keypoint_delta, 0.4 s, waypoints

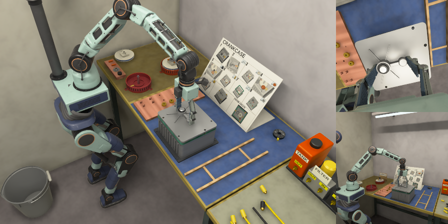R 76 924 937, 0 100 -1, 51 -1 -86, 93. Base. Camera 1061, 0 70 72, 100 0 0

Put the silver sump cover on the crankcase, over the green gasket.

R499508502508501487495500510 B500500500
